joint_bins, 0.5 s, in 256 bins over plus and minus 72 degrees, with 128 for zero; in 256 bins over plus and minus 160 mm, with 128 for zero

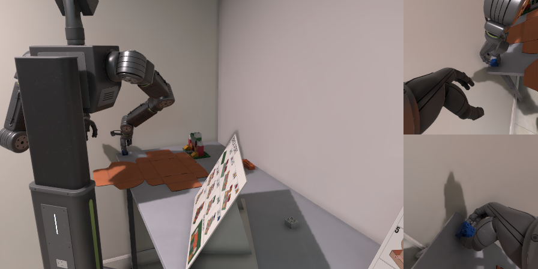R joints 65 5 -116 73 27 -36 73, 482 94 21, 0 1 -100, 79 62 1, 27, tips 13 19 104, 20 58 105, 5 58 105, -8 33 53, -18 33 48. L joints -24 13 -6 140 1 -78 14, 341 200 133, 0 0 -100, -100 0 0, 49, tips 13 -8 104, 20 -70 106, 5 -70 105, -8 -34 55, -18 -33 50. Torso joints 825. Base. Camera -952 -772 570, 92 27 -27, 28 -96 0

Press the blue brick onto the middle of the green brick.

141 149 135 167 128 94 150 39 128 128 128 128 128 128 128 128 128 128 128 126 128 128 126 128 128 128 128 128 128 128 155 128 128 128 128 128 128 128 128 128 128 128 128 128 128 128 128 128 128 128
